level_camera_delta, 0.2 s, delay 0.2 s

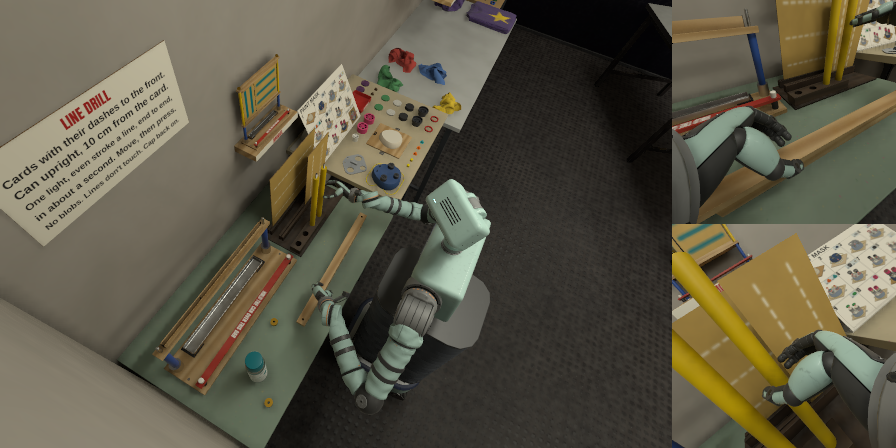R 73 1268 981, -94 17 -29, -29 0 96, 39, tips 12 14 104, 18 65 105, 3 65 105. L 97 1390 589, 34 79 51, 83 0 -56, 30, tips 12 -18 104, 18 -60 105, 4 -61 105. Base. Camera 1481, 8 84 54, 100 -10 0

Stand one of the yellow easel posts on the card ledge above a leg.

R495500498500500500492t500505500i500495500m500495500 L500500500500500500501t500500500i500500500m500499500 B500500500
